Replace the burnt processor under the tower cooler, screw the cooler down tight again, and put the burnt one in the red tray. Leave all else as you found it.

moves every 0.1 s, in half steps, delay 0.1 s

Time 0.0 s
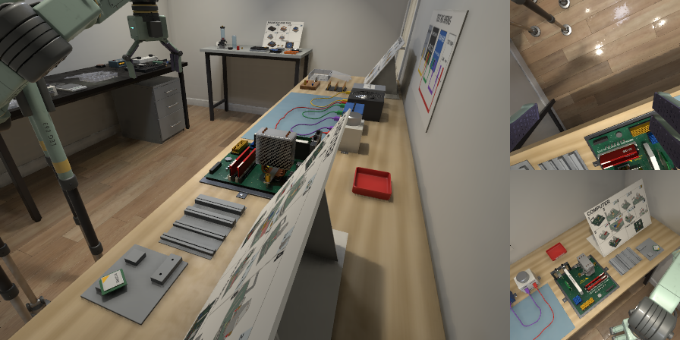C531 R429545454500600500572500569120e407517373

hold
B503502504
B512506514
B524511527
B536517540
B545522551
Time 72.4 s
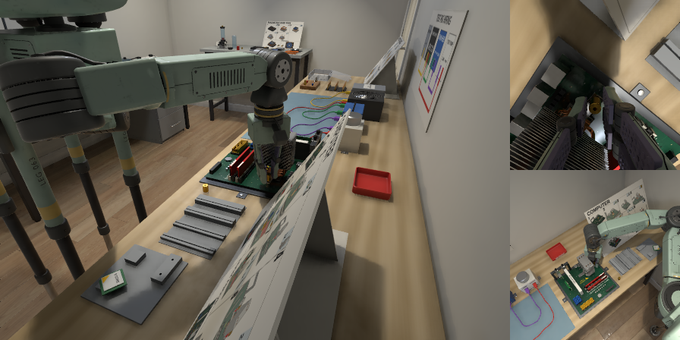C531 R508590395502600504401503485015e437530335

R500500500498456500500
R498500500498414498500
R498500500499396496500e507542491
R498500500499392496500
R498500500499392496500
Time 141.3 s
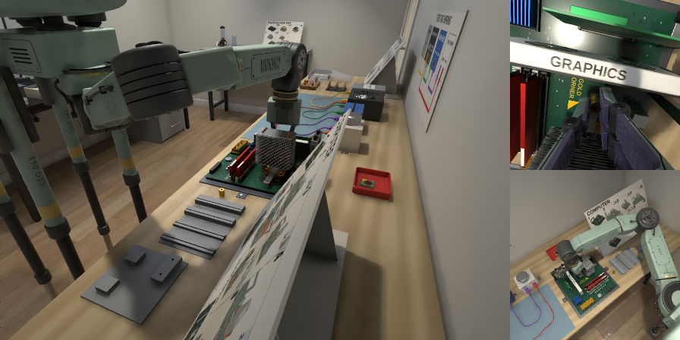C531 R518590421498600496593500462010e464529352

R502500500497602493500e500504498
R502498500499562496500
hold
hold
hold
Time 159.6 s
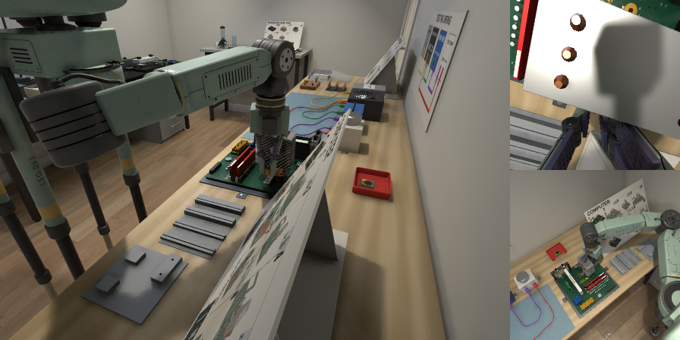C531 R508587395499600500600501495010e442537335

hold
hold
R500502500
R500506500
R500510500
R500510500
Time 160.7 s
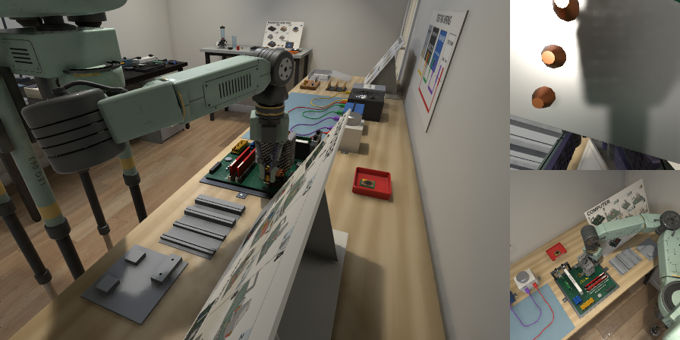C531 R508590395500600500600500495010e442538334

R500504500500544500500
R500504500498588500500
R500504500498608500500
R500504500500608500500
R500504500500606500500
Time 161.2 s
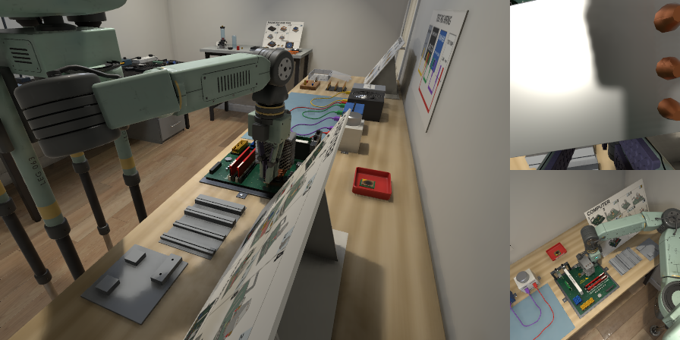C531 R508590395500600500572500431010e441532335

R500504500500600500510
R500502500500560500508
R500502500500514500500
R500500500500462500500
R500498500502424498500
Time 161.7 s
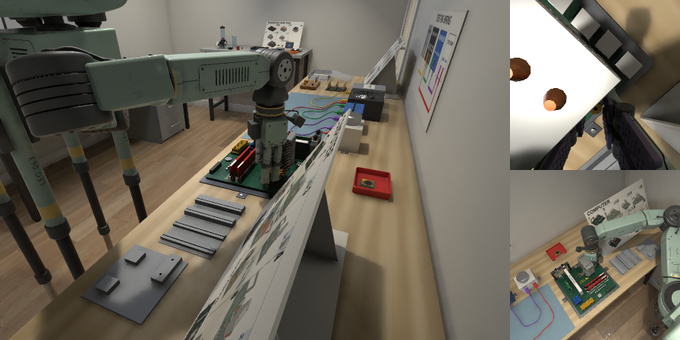C531 R508591395500600500545500411018e440529336

R500500500503408496500
R498500498503402496500
R498500498502404498500
R500500498503406496500
R500500498501404496500
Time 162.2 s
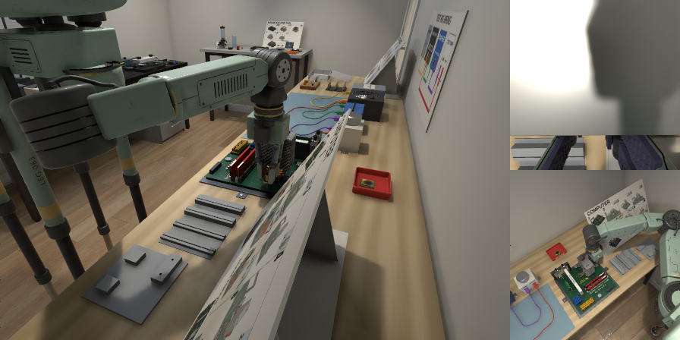C531 R508591395502600504599499487018e440539333

R500500500501410496489
R500500500500444498500
R502500500500492500500
R500500500500546502500
R500500500501590504500
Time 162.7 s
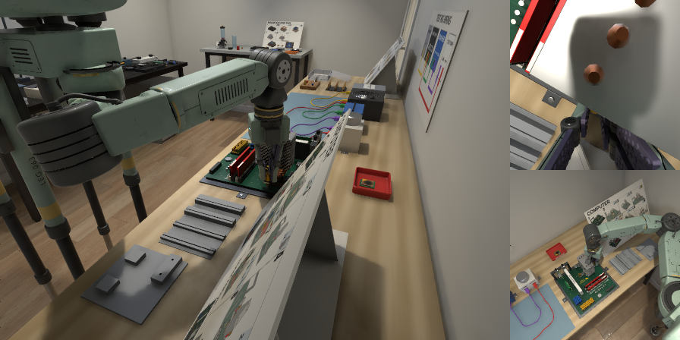C531 R508591395502600504600498505012e440541333

R500500500501608504500
R500500500501610504500
R500500500501610504500
R500500500501612506500
R500500500501612506500
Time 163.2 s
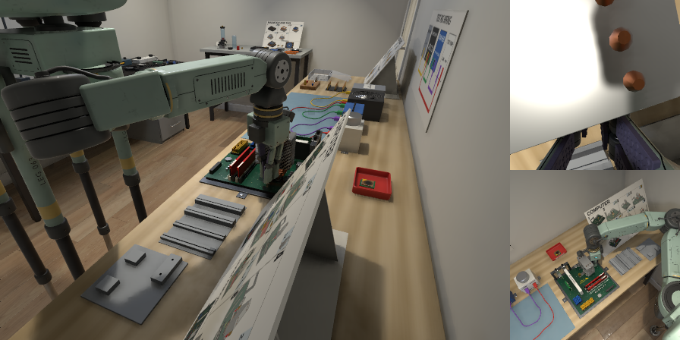C531 R508591395502600504556502418011e438532334

R500500500503610507500e495476507
R500500500503608505500e500504500
R500500500503610505500e500506498
R500500500503610507500e503510496
R500500500503610507500
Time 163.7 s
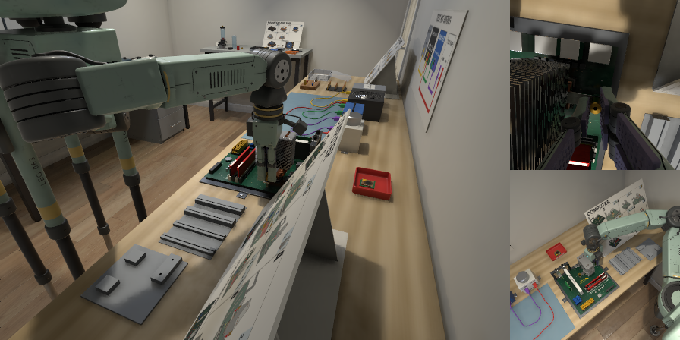C531 R509591395502600504456504410011e438529335

R500500500503608505500e500506498
R500500498503608505500e498506498
R500500498503612505500e498504498
R500500500501606504510e500504498
R500500500502562502508
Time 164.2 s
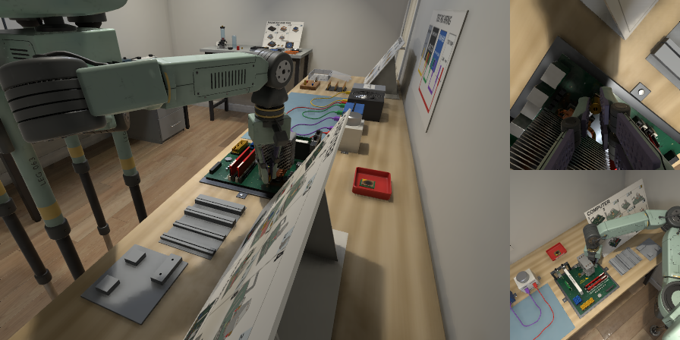C531 R509591395502600504400502495013e438529335

R500500500500510500500
R500500500498454498500
R500500502499412496500
R500500500499392496500
R500500500499390496500e509542491
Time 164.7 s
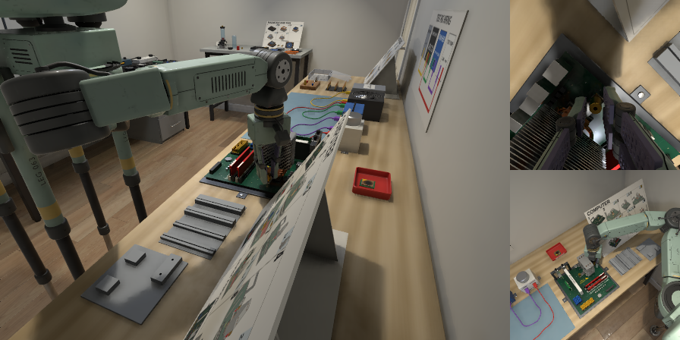C531 R509591395502600504415504447019e439534334

R500500500499388496500
R498502500497388495500
R500500500497388495500
R500500502499390496500
R500500500499390496500
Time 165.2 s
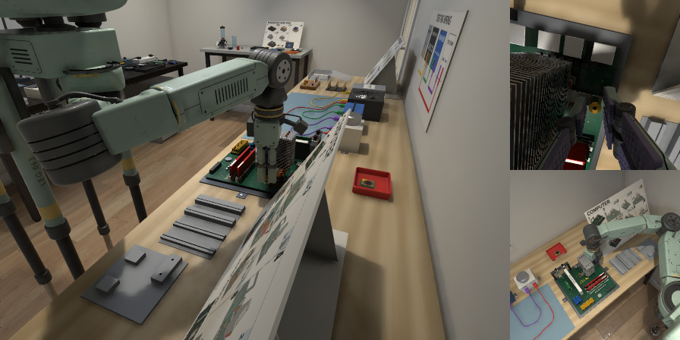C531 R509590395502600504503504400019e441543333

R498500500499388496500e510534499
R498500500499390496500e500510498
R500502500499388494500e496494499
R500500500497390493500
R500500500497388495500e506512501
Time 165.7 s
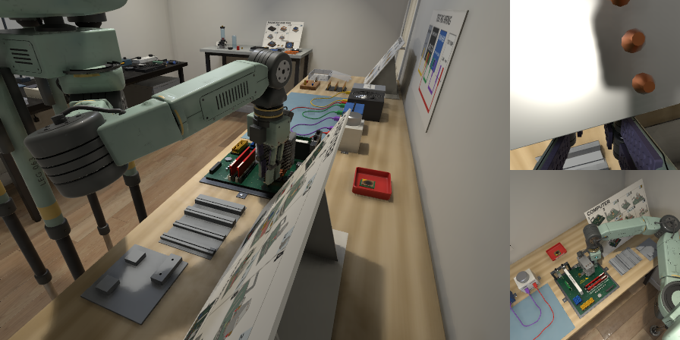C531 R508591395502600504588500453019e442547332

R500500498499390496500e500492502
R500500498499398496489
R500500500498438498500
R500500500500488500500
R500500500502546502500
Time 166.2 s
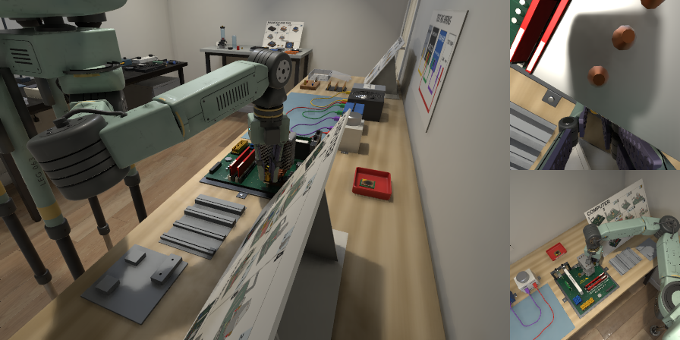C531 R508591395501600504598498518012e442547332

R500500500502590502500
R500500500501608504500
R500500500501612506496
R500498500501610506500
R500498500501608504500
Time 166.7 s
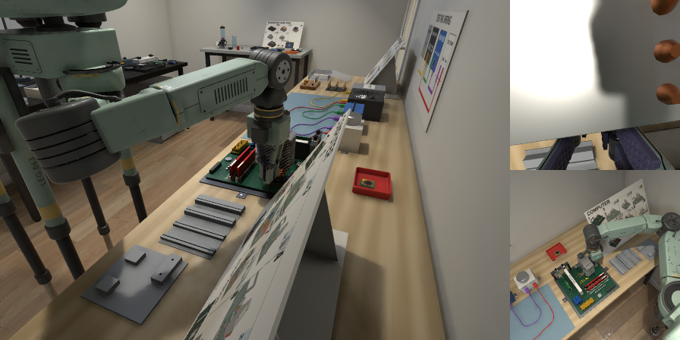C531 R508591395502600504572502431011e440539333

R500498500501610504500
R500498500503610505500
R500498500503610507500
R500498500503610507500
R500498500501610504500e498492502
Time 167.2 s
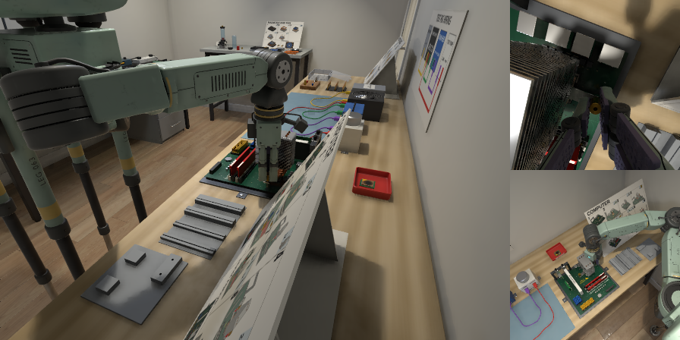C531 R509591395501600504477505403011e438529335

R500498500501612504500
R500498500503608505500e500502500
R500498498503610505500e500506498
R500498498503610505500e498498500
R500498500501604504500e500504498
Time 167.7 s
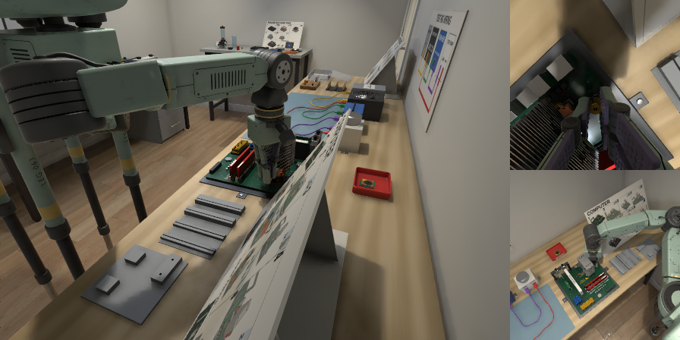C531 R509591395502600504402503480011e438529335

R500498500501566504500
R500498500502524502500
R500498500500504500500
hold
R500498500500500500510
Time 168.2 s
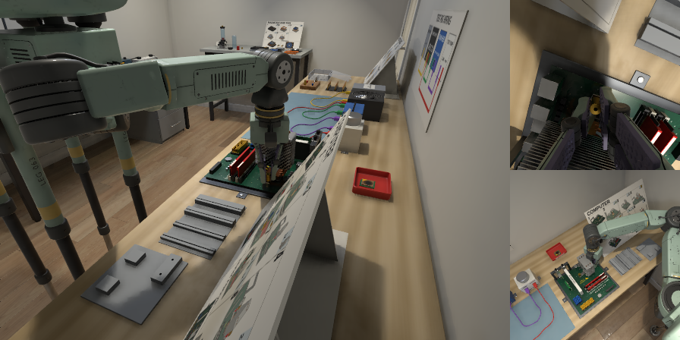C531 R509591395501600504400501500011e438530335

R500498500500498500508
R500498500500488498500
R500498500498450498500
R498500500499412496500e509534493
R500502502499392496500
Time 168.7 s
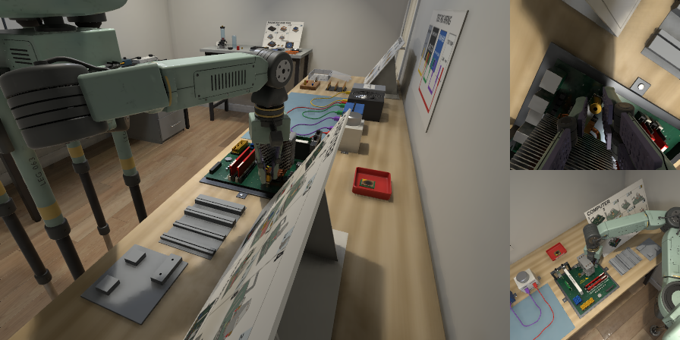C531 R509590395502600504407503464019e439533334

R500500500499392496500
R500500500499390496500
R498500500499388496500
R498500502497390495500e512536498
R500502502497390495500
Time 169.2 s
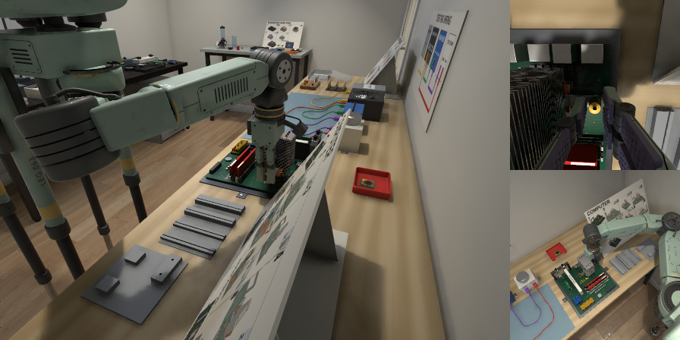C531 R508590395501600504483504402019e441543333

R500502500499388494500
R500500500499390496500
R498500500499390496500e498496500
R500500500499392496500
R498500498499388494500
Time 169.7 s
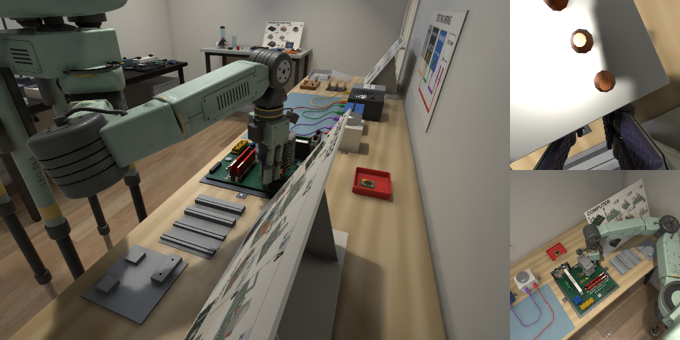C531 R508591395502600504583501444019e442547332

R500500498499388496500e500500500
R500500498497390495500e498484502
R500498500497396495489
R500500500498436498500
R502500500500490500500
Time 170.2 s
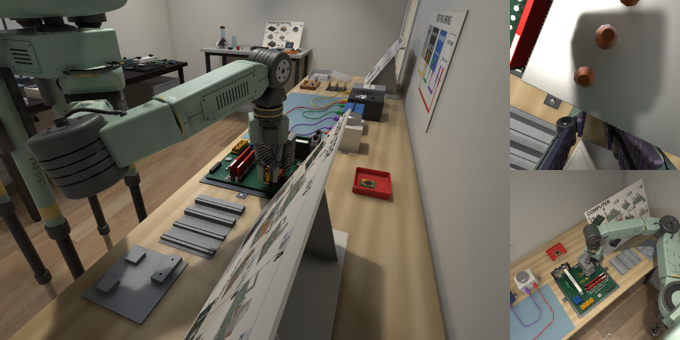C531 R508591395501600504598498519014e442548332

R500500500502546502500
R500500500502588502500
R500500500501608504500
R500500500501612504497
R500500500501612504497
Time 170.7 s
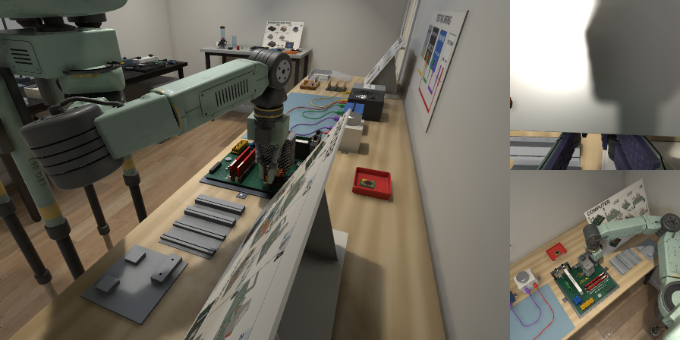C531 R508591395502600504585501447011e441542333

R500500500501610504500
R500500500503610505500
R500500500503612505500
R500500500503612507500
R500500500503610507500
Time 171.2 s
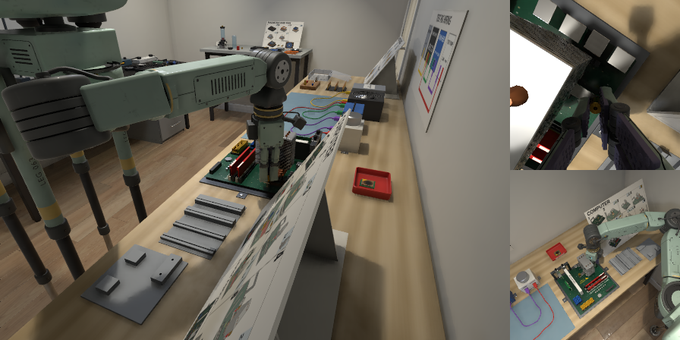C531 R508591395502600504497504400011e438532334

R500498500501610506500e497484504
R500498500501612506500e500498500
R500498498503612505500e496496499
R500498498501608504500e500504498
R500498498501612504500
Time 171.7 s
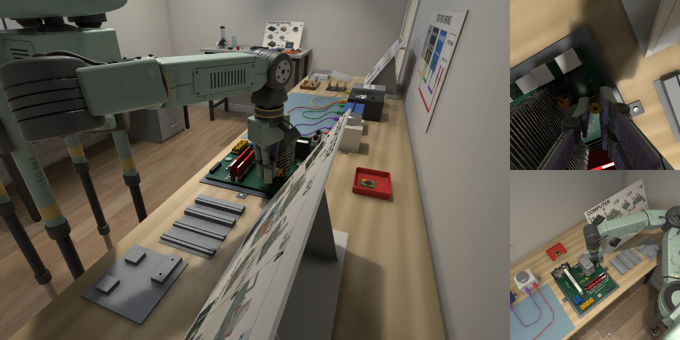C531 R509591395502600504413504451010e438529335

R500498498503604505508e500506498
R500498500502564502500e505520495
R500500500500512502500
R500502500500454500500
R500500502499410496500
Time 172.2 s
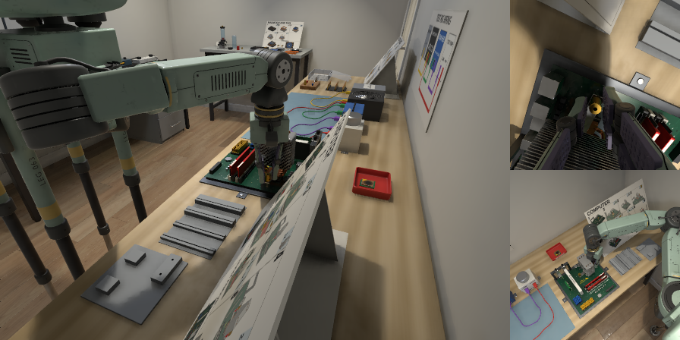C531 R509591395501600504401502484019e438532334

R500500502499392496500
R500500500499390496500
R500502500499388496500
R498500500499390494500e509540495
R498500502497390493500
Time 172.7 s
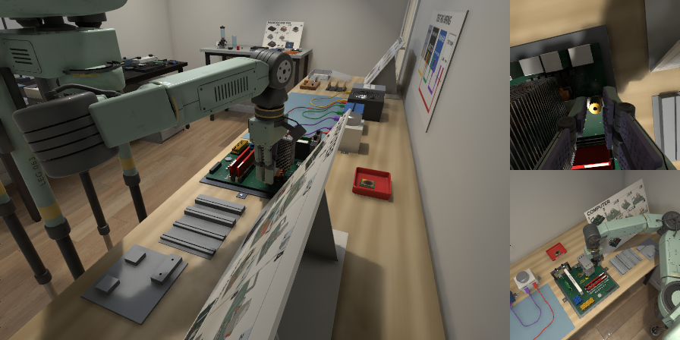C531 R509590395502600505463505407019e441542333

R498500500497390495500
R500500500497388495500
R500500500499388496500
R500502500499388496500e498496500
R500500500499390496500
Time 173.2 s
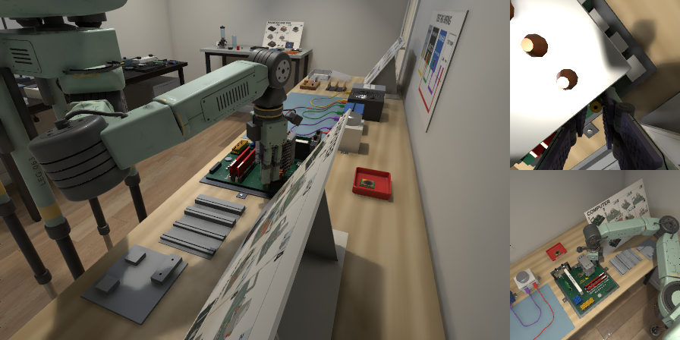C531 R508591395502600505562503422019e442547332

R500498500497390495500
R500500498499388496500e498496500
R500502498499390496500
R500500498499396496489
R500500502499436496500
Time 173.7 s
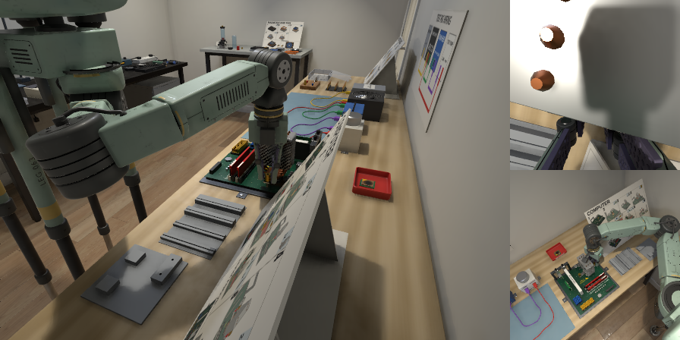C531 R508591395502600504599498517017e442548332

R500500500500486498500
R498500500502546502500
R500500500501590504500
R500500500501608506500
R500500500501610504500
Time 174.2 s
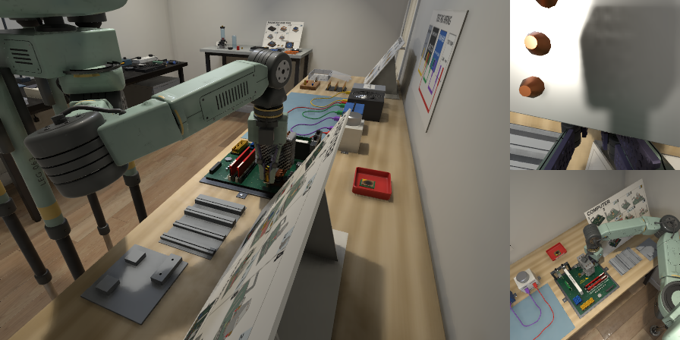C531 R508591395502600504594500467011e441545332

R500500500501612504500
R500498500501610504500
R500498500503612507500
R500498500503612507500
R500498500501610504500
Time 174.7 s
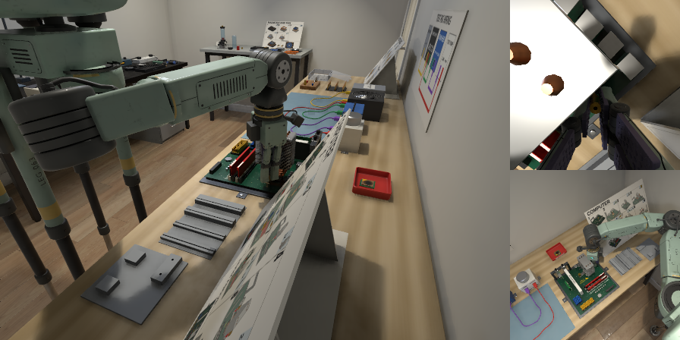C531 R508591395502600504518504402010e439535334

R500498500501610504500
R500498498503610505500e493468509
R500498498503610507500e498492502
R500498498503610507500e500494502
R500498500501610504500e500504498
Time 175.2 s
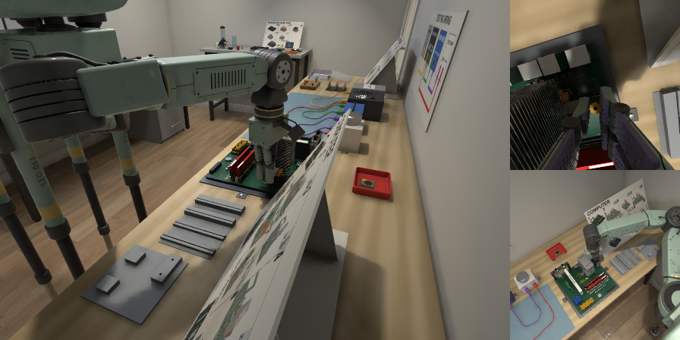C531 R509591395501600504424504435010e438529335

R500498500501612504500e500500500
R500498498503604505500e498496502
R500498500502564502500
Re502502500
hold
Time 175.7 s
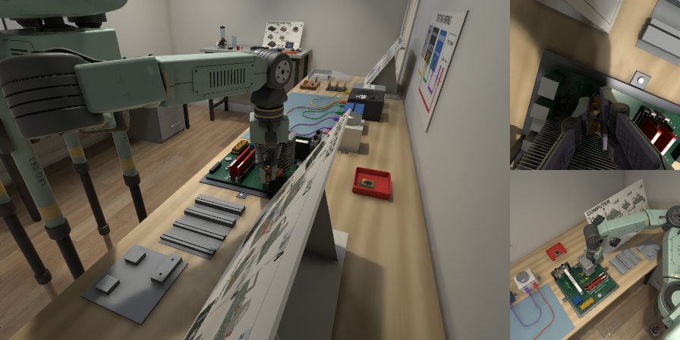C531 R509591395502600504400502500010e437529335

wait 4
R500496500
hold
hold
R500496500500498500508
R500496500500490500500
R500498500500452498500
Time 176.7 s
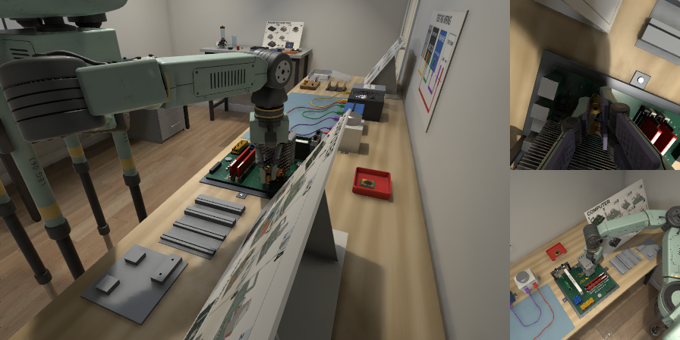C531 R509590395502600504400502498013e438529335

R500502502498412498500
R498502502499392496500
R498500502499388496500
R500500500497390495500e511538493
R500500500497388495500
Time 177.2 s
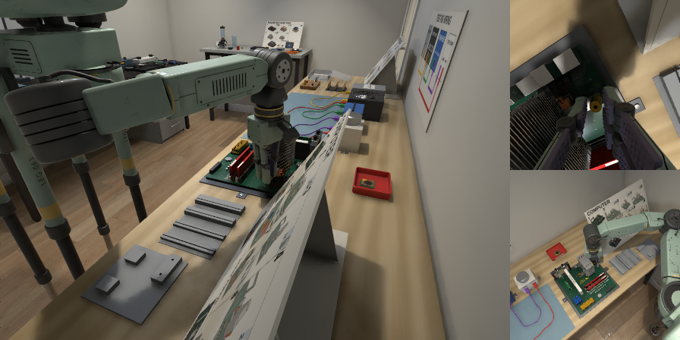C531 R508590395502600504436504423019e440538333

R500500500499390496500
R498500500499390496500
R498502500499388496500
R500502500499388496500
R500500500499390496500e504508501
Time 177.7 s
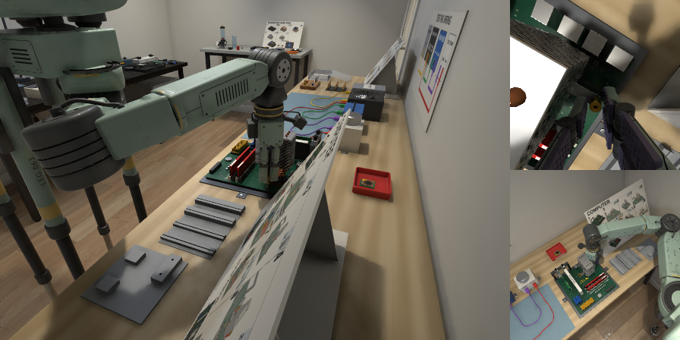C531 R508590395501600504534504406019e442546332

R498500500497388493500e498498500
R498500500497390493500
R500500498499390496500e504512501
R502500498499388496500e496490499
R500500500499396496489
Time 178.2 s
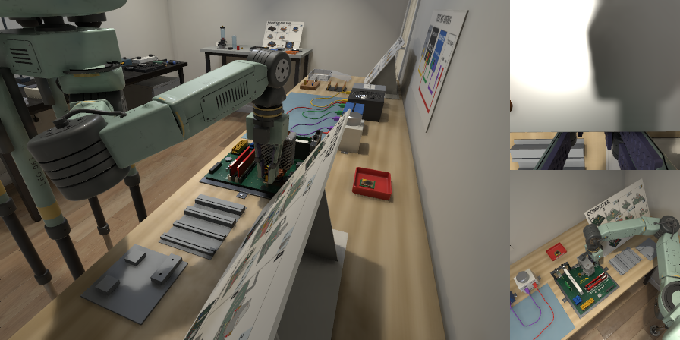C531 R508590395502600504598499482019e442546332

R498498500498438498500
R500500500500488500500
R500500500502544502500
R500500500501590504500
R500500500501608504500
